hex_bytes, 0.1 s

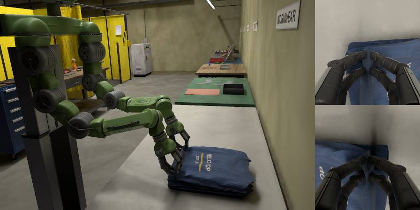R 49 562 911, 36 93 -10, -90 38 24, 0, tips 18 -9 148, 18 8 147, -18 9 146, -18 -9 147. L 105 562 1120, 37 93 -10, 89 -38 -25, 1, tips 18 9 146, 18 -8 146, -18 -9 147, -18 10 147. Base. Camera 1448, -1 28 96, 100 5 0

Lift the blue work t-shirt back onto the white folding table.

7FE7CD7D881A7FD801FFF8008008008008008008008008008008008008008397DE7E88097E7FFF800800800800800800800800800800800800800800800
